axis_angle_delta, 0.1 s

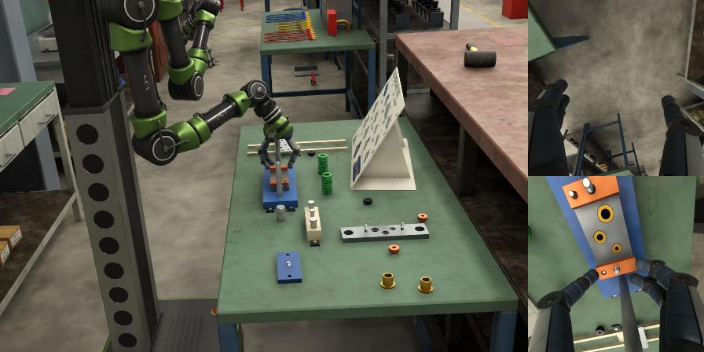R 423 -8 66, -2 1 -100, -98 18 2, 46, tips 0 -33 146, 12 35 147, -12 26 146. L 100 619 254, -6 15 -99, -91 39 12, 126, tips 0 75 145, 12 -74 147, -12 -74 147. Base. Camera 463 -1755 822, -5 91 -41, 100 2 -6

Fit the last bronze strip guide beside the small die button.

right position: 0.0 0.0 -0.7; gripper: 3.1; thumb: 0.0 0.5 -0.1; index: 0.0 -0.8 -0.1; middle: 0.0 0.0 0.0
left position: 0.0 0.0 0.0; rotation: 0.98 -0.12 -0.15 0.1
base: 0.0 0.0 0.0
